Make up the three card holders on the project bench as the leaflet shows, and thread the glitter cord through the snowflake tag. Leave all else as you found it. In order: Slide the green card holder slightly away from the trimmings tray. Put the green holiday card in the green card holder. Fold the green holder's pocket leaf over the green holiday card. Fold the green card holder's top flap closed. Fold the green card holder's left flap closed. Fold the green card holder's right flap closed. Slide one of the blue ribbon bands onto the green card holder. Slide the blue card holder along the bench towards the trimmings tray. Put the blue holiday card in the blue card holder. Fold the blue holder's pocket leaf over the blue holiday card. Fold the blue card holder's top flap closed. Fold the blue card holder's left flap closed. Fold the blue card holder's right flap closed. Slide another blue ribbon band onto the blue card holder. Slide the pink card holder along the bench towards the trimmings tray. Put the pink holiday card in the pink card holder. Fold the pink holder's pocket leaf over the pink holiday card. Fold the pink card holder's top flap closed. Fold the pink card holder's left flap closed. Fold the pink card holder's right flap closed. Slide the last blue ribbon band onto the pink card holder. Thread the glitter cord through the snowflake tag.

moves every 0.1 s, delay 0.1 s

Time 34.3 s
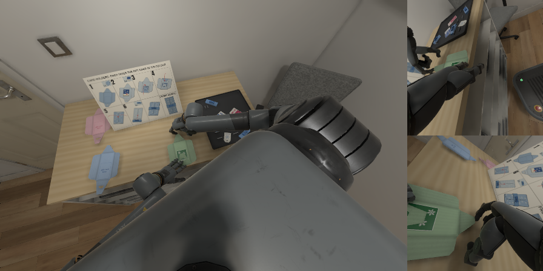C563 R471684345513599497404513524034t517512611i527580612m506544575r487540566e567601316 L459687280480597486446478419047t571413587i534354593m506344597r478352592e411607196

R504493487499507502500
R504498485497515504500
R504502484496522506500i500500499 Lm500505506
R504503484496526507500
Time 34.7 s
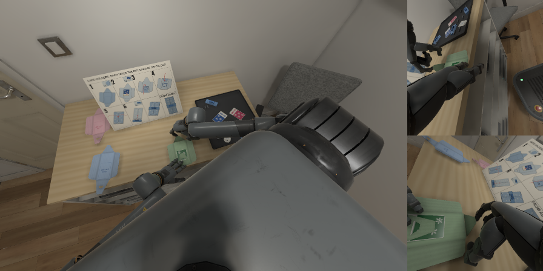C563 R472681339507599492409510539033t517512611i527580612m506544575r487540566e572604310 L459687280480597486446478419047t571413587i534354593m506344598r478352592e411607196

R503504485496526507500 Lm500504506
R503505485497526507500e502517452
R503506486497526507500e498515449
R502506487496526507500
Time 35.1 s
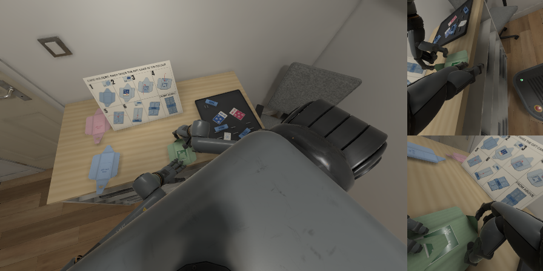C563 R473683332492599486431504572034t517512611i527580612m506544575r487540566e575611290 L459687280480597486446478419047t571413587i534354593m506344597r478352592e411607196

R502507488496526507500i500500501
R502509489496526507500 Lm500504505
R501509490497525507500
R500509492497522506500e482502465
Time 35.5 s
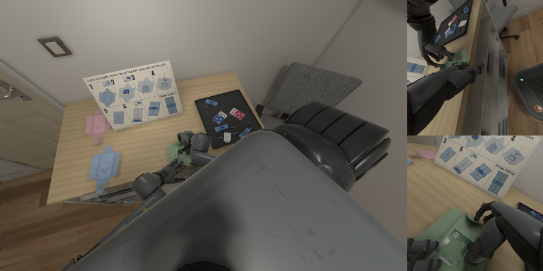C563 R474686327475596486464504593034t517512611i527581612m506544575r487540566e569616267 L459687280480597486446478419047t571413587i534354593m506344597r478352592e411607196

R499509494497517504500e489501482
R499508497499509503500e496500495
R499506500500503501500e501500503
Re502500505
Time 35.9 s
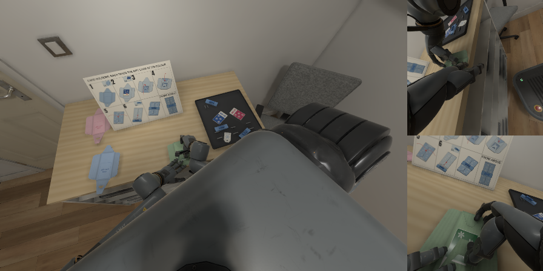C563 R473688325467594490484505599034t517512611i527580612m506544575r487540566e564617257 L459687280480597486446478419047t571413587i534354593m506343597r478352592e411607196

hold
hold
R500503500e502501504 L499502500
Re504500506 L498500500497500502500
